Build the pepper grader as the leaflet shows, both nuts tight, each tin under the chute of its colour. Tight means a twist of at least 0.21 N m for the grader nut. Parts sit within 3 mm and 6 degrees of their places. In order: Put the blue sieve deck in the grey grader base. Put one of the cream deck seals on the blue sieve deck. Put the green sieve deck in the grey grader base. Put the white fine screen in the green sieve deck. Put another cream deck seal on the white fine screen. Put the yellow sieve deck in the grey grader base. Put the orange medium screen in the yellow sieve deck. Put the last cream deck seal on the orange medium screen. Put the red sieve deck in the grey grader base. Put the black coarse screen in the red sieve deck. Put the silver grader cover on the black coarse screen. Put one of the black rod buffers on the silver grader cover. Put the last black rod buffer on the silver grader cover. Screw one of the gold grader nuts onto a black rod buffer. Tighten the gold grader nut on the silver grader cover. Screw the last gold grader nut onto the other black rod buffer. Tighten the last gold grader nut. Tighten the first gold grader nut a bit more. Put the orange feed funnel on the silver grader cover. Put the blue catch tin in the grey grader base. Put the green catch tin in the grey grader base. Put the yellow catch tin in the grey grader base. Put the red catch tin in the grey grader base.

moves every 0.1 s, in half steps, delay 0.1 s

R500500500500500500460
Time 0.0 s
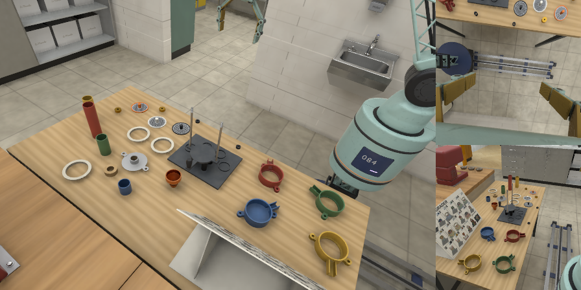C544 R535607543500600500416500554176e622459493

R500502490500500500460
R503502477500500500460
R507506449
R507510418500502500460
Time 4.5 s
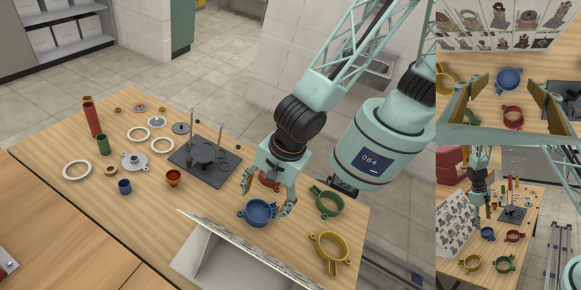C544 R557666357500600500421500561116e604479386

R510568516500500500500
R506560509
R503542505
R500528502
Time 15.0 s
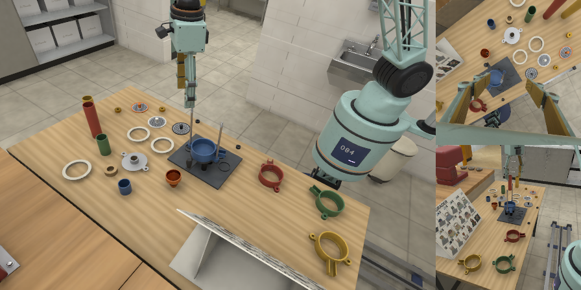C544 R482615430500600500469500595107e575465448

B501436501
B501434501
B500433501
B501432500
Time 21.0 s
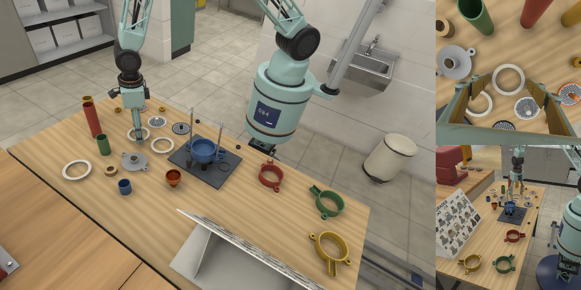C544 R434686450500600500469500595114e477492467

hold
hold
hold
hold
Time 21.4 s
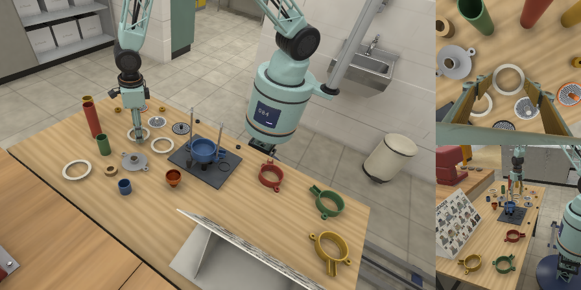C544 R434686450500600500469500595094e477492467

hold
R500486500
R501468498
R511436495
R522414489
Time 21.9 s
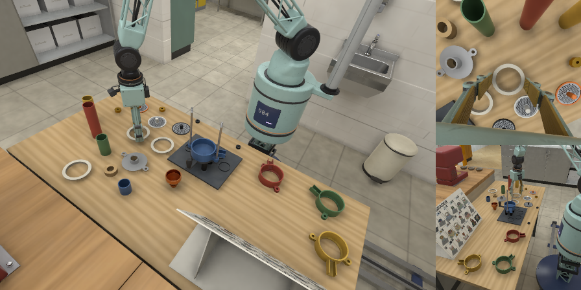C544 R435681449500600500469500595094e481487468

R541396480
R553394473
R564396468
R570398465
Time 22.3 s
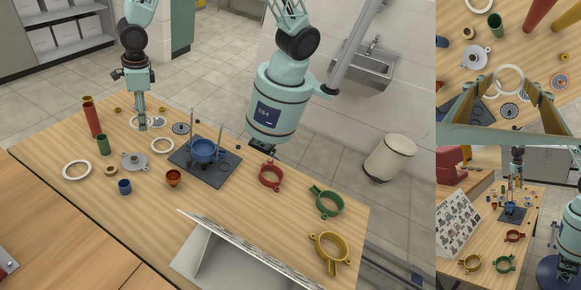C544 R444659445498600500469500595094e500469469

R570398465
R570398465
R572398465
R572400465
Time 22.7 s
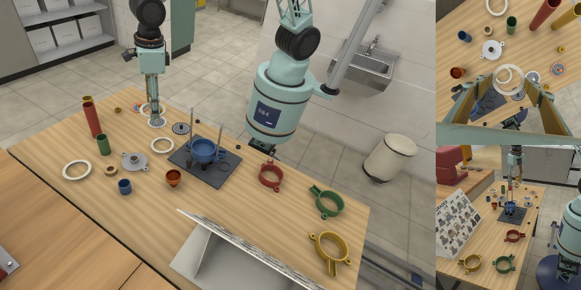C544 R459637438498600500469499595094e522454471

R572400465
R576404464
R585424457
R595450451
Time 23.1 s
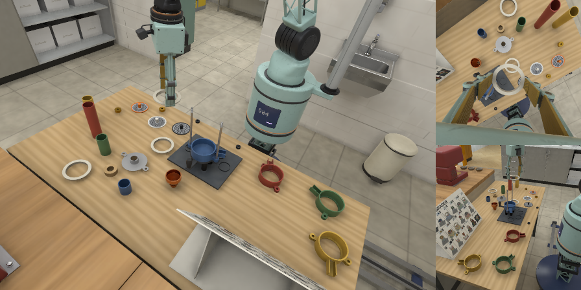C544 R475616430497600500469499595094e544443476

R606476444
R612498443
R601534449
R583570460
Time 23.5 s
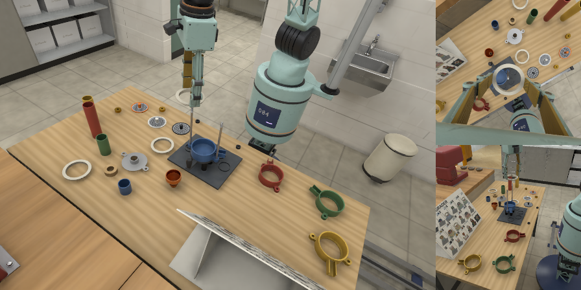C544 R497612419497600501469498595094e556440472

R550602476
R520620489
R504622499
R500612500
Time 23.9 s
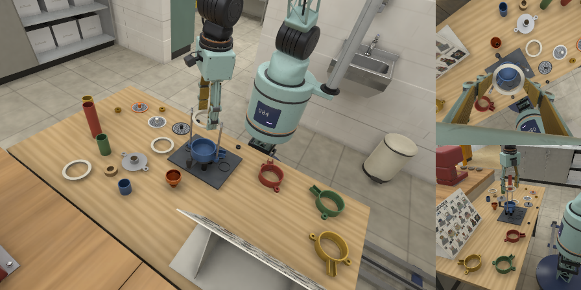C544 R507634414500600501469499595094e544449456

R500588502498500500500
R500566500
R502542501
R502528501
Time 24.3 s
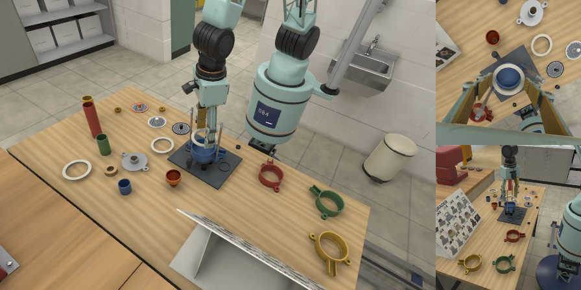C544 R507652415501600500469500595094e535458446

R500516500
R500510500
R500506500
hold
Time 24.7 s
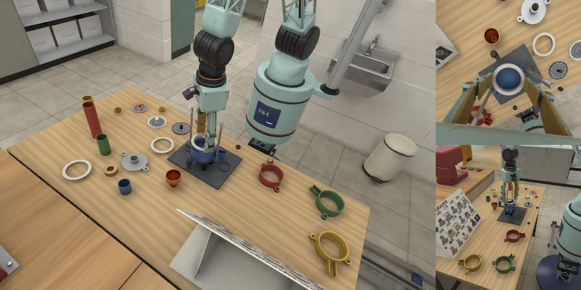C544 R507655415500600500469500595094e533459444

hold
hold
R500510498
R500520498
R500524500
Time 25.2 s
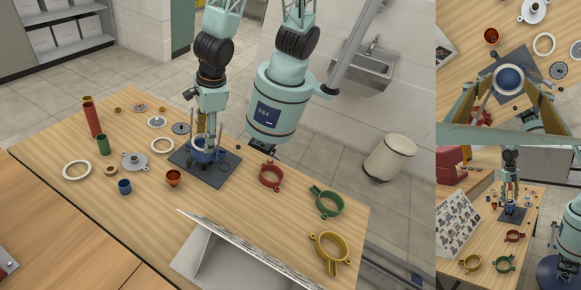C544 R507656414500600500469500595094e532461443

R500520500
R500514500
R500510500
hold
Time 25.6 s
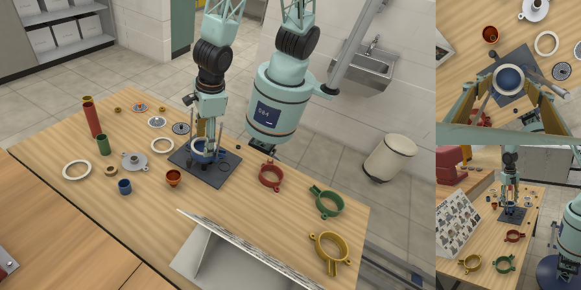C544 R507661414500600500469500595094e530463440

R500502500
hold
hold
R500500500500500500514
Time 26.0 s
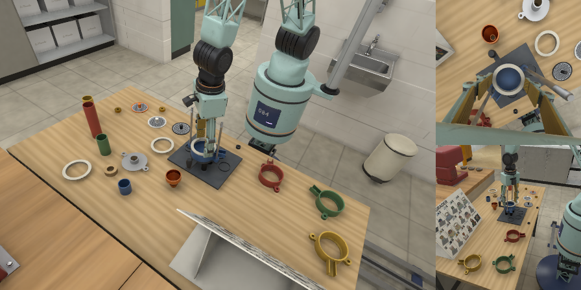C544 R507661414500600500469500595094e530464440

hold
hold
hold
hold
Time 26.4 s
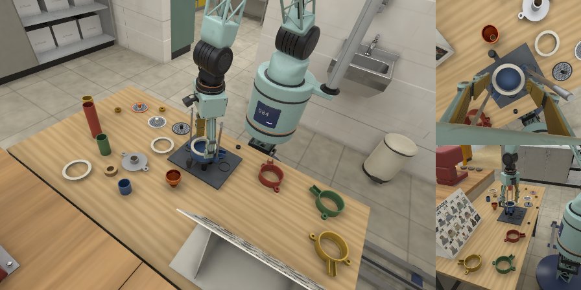C544 R507661414500600500469500595108e530464440

hold
R500488500
R500474500
R500450500
R500430500
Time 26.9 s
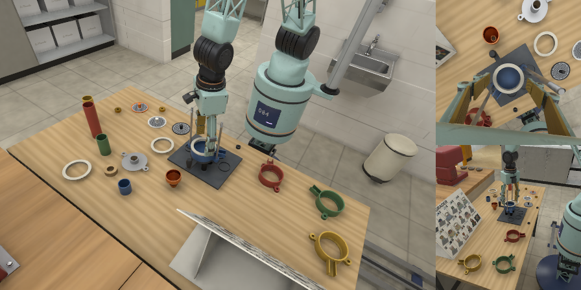C544 R507655414500600500469500595108e533460444

R500410500
R500402500
R500402500
R500402500
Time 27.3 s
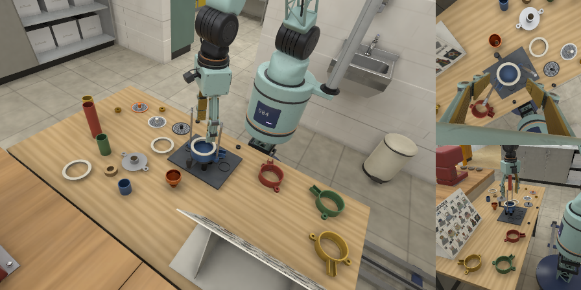C544 R507635415499600499469500595108e546448458

R500408500
R500420500
R500444500
R500468500
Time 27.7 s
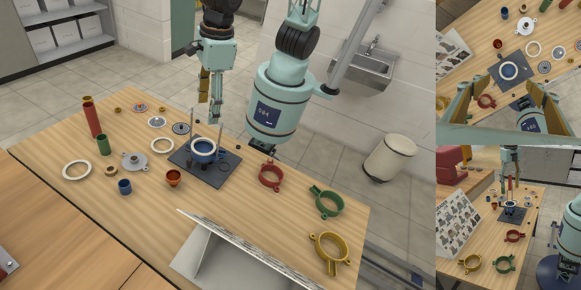C544 R507618415499600499469500595108e556441470

R500486500
hold
R500500498
hold
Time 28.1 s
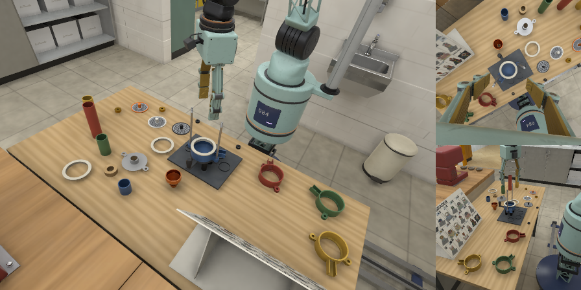C544 R507616414500600500469500595108e557440471

hold
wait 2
Re505504505
R500498500e511512512
Re514518517
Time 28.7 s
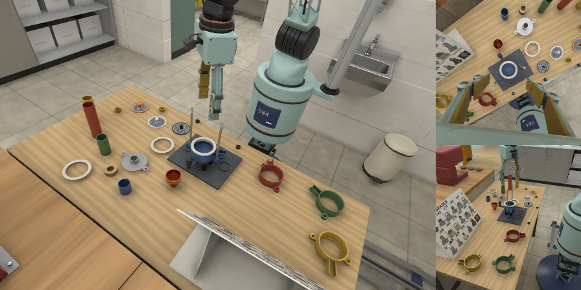C544 R507616414500600500469500595108e558442472

Re517522519
Re519524520
Re520528522
R500500500e520530522
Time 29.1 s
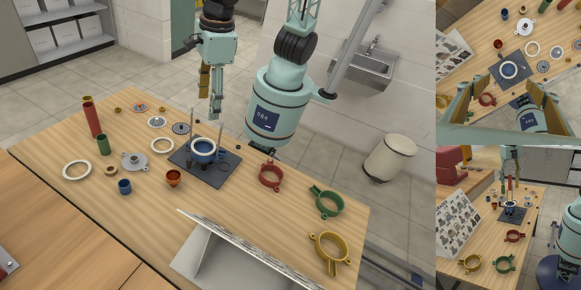C544 R507616414500600500469500595108e562447476

Re517530521
Re516528517
R500502500e511524514
Re509520510
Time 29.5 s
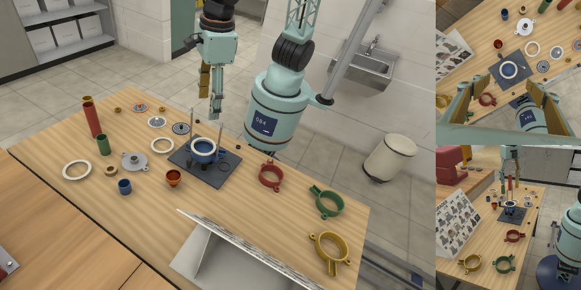C544 R507616414500600500469500595108e566453480

R500502500
hold
hold
hold
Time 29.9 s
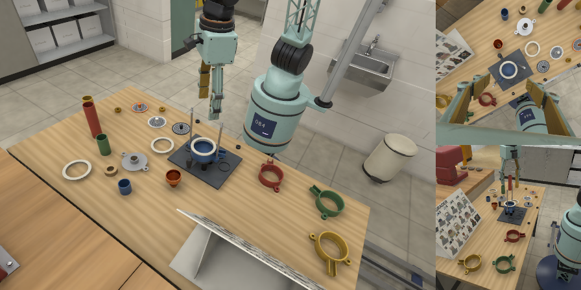C544 R507616414500600500469500595108e566454481

hold
R514500497500496500507
R529502491500492500500
R555508481500486500500
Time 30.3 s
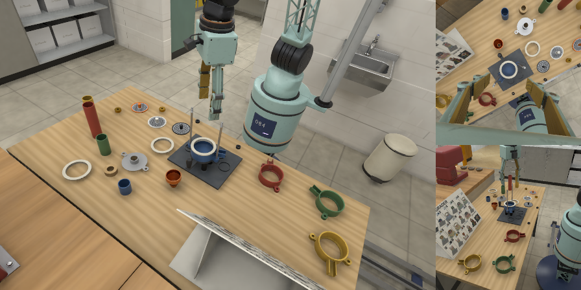C544 R508616414500600500467500594109e567454481

R578518473500482500500
R597528469500478500500
R607538467500474498500
R613542463499472496500
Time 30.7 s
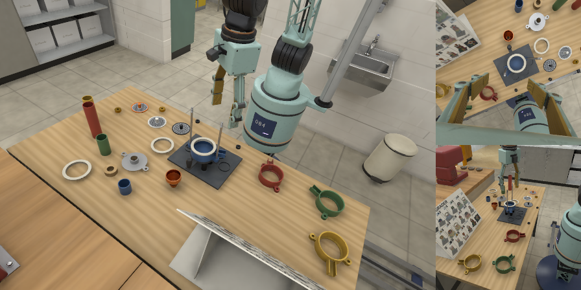C544 R526621408498600501454498589115e574453477

R612544461497472497500
R613544463497472495500
R613544463497472495500
R613544463496474493500
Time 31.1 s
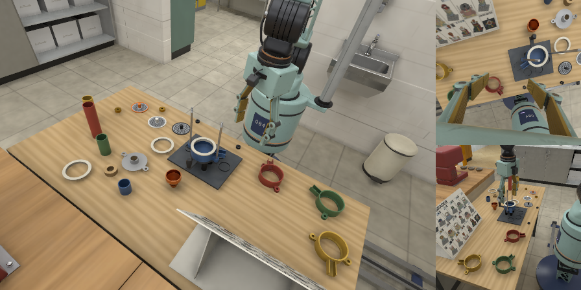C544 R550630400497600501436497577115e580455469

R613544465498474492500
R611546464498472492500
R613544463498472492500
R613544463496472493500
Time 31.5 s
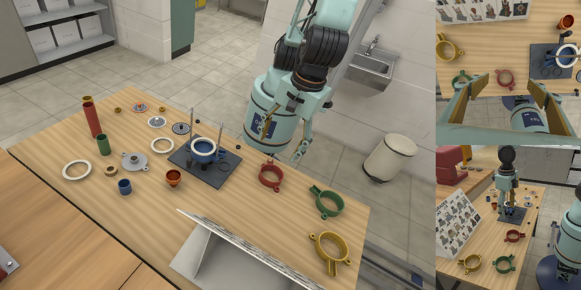C544 R574640393497600501422497562115e588458456

R613544463496472493500
R613544463499474494500
R613544463499474494500
R613546463498472492500
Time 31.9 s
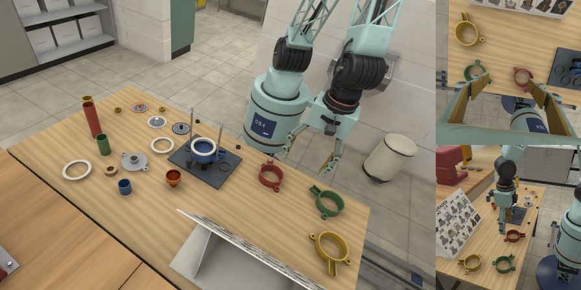C544 R598649385497600501411497546115e601464443

R611544464498472492500
R603546466498476492500
R590544473498478492500
R565540479496484493500
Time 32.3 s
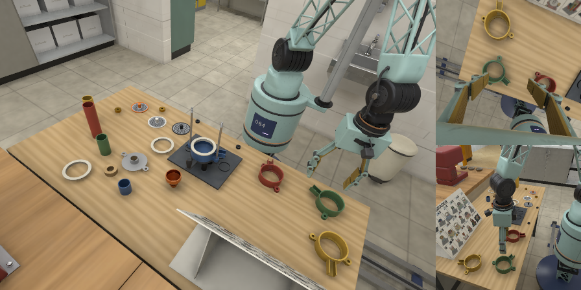C544 R621659378497600501404497528115e614471431

R544536486497490495500
R525530492499494494500
R513524493
R503516497
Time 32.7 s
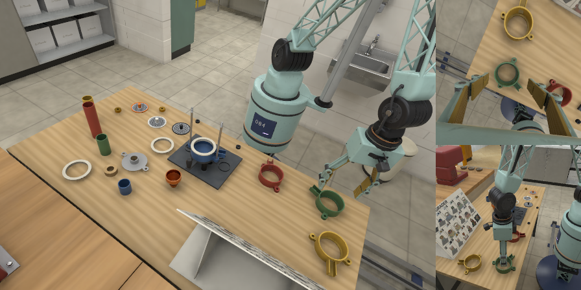C544 R630666376499600501402499520115e618476425

R502508500
hold
R500502500
hold
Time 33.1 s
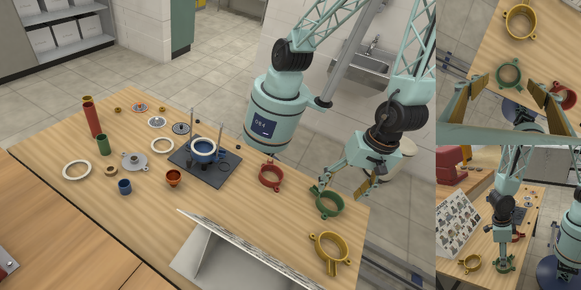C544 R630668375500600500402500521115e618477424

hold
hold
R500516500
R500534498
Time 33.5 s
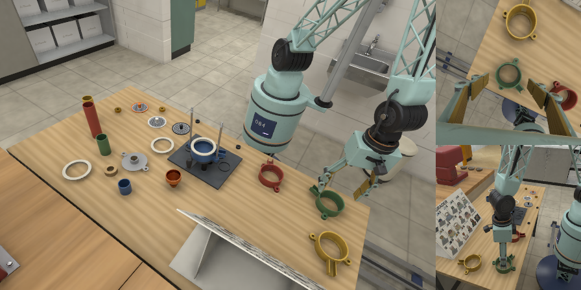C544 R630669376500600500402500521115e618477423

R500554498
R500558500
R500548500
R500532500
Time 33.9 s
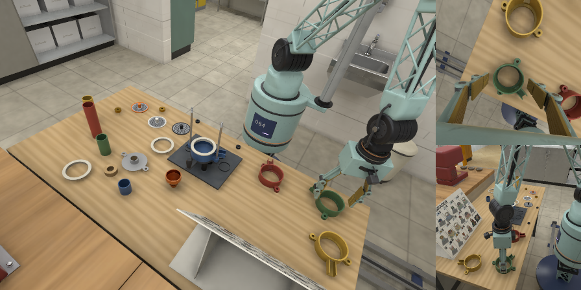C544 R630680375500600501402500521115e620485414

R498516500
R500508500
R500504502
hold
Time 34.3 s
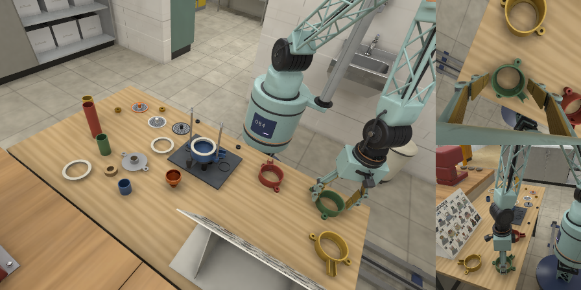C544 R630683375500600500402500521115e621486412

hold
hold
R500500498500500500467
hold
hold
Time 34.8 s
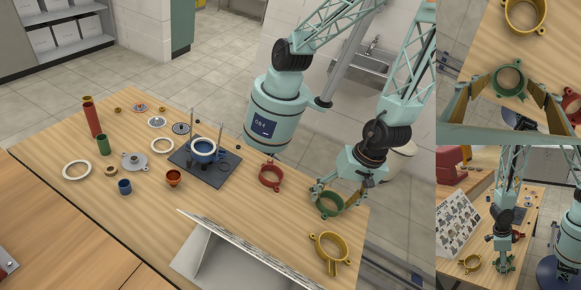C544 R630683375500600500402500521104e621486412

hold
hold
hold
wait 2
R498486500
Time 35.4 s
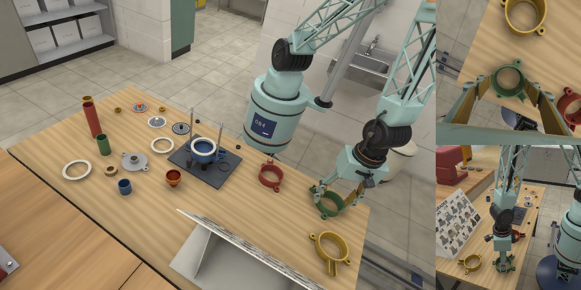C544 R630683375500600500402500521094e621486412

R494468501500502500500
R476442504500508500500
R454424505500516500500
R426418507500524500500
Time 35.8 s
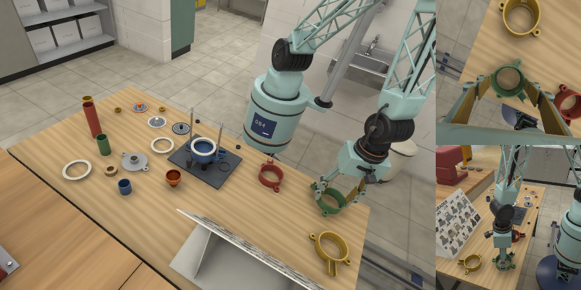C544 R626674376500600500403500525094e615478421

R407424507502532501500
R395430508502536501500
R392430511503536503500
R391430515501536504500
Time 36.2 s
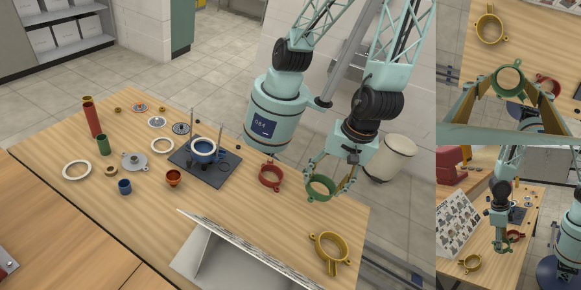C544 R606658377502600499412502547094e599468435

R394432519503538505500
R394430523503538505500
R394430523503536505500
R395428527503536505500
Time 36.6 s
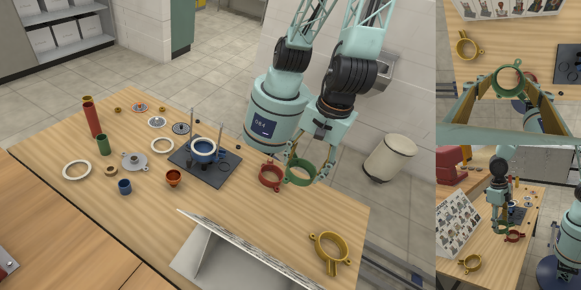C544 R584643381502600499428502569094e588461451

R395428527503536505500
R396428531503538505500
R397430534503538505500
R400430538503536505500
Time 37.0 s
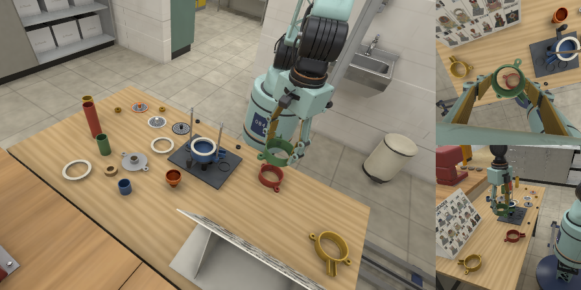C544 R561627387503600499450502586094e581455467

R399432542503536505500
R396440545505540505500
R393450550505540505500
R390464555505542505500
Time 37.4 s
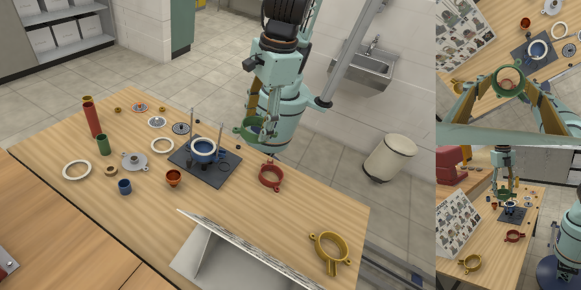C544 R539613396503600499476502597094e577452479

R391474561503542505500
R397488559503540505500
R406494555505536505500
R428504542505528505500
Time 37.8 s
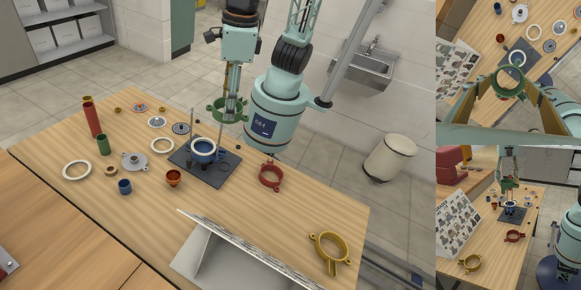C544 R517608408503600498506502600094e572452484

R448512531505520505500
R469516518503512505500
R483518508503506503500
R495514503
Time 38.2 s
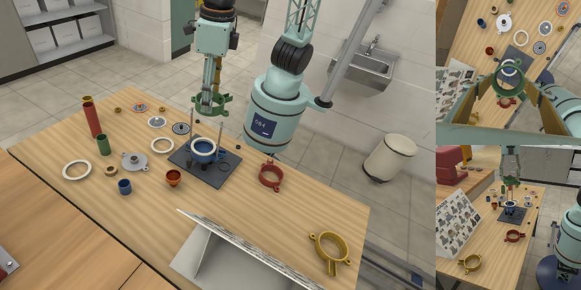C544 R507611414501600499520501598094e568453483

R498508500
R500502500
R500502500
hold
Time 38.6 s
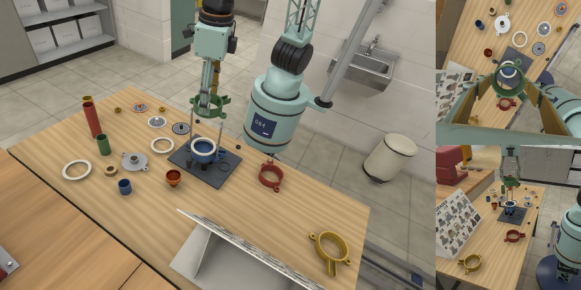C544 R506612414501600500520500598094e567453482

hold
hold
R498508500
R498518500
R498522499
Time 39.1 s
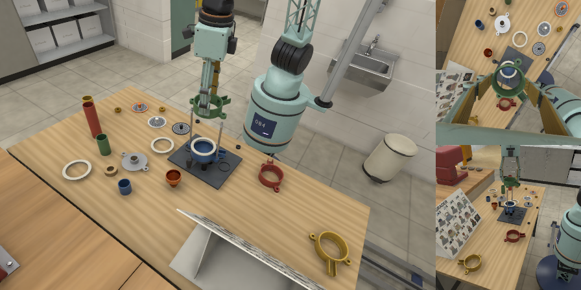C544 R506614414501600500520500598094e566454481

R500518500
R500514500
R500514500
R500518500
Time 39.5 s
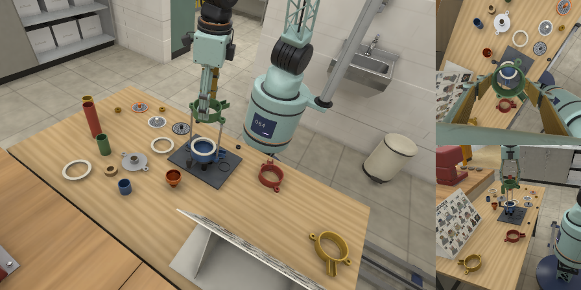C544 R506618414501600500520500598094e564455479

R500526502
R500544500
R500562500
R500574498
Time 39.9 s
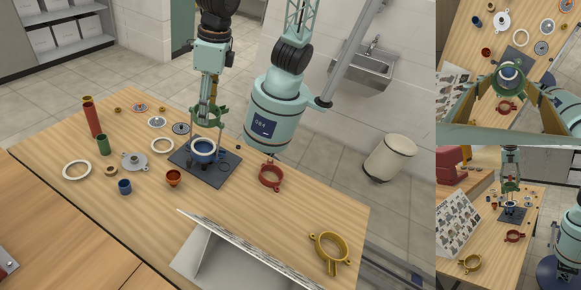C544 R506626414501600500520500598094e559457474

R500580500
R500580500
R500578502
R500564500
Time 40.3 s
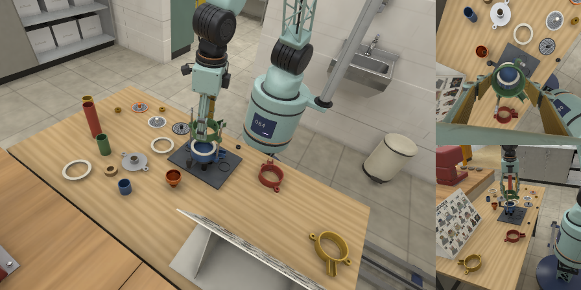C544 R506643414501600500520500598094e550463463

R500550500
R500532500
R500522500
R500514500
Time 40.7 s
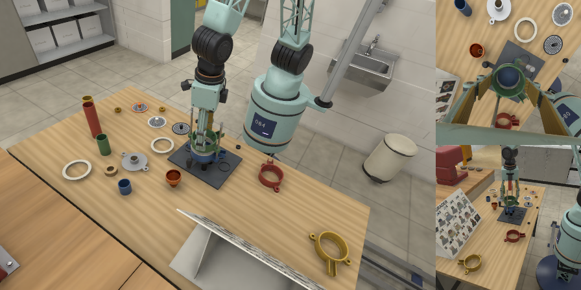C544 R506654414501600500520500598094e545467457

R500508500
R500504500
hold
hold
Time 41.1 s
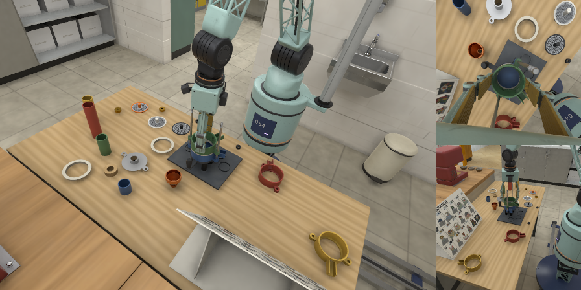C544 R506655414501600500520500598094e544467457

R500500500500500500514
R500500500500500500513
hold
hold
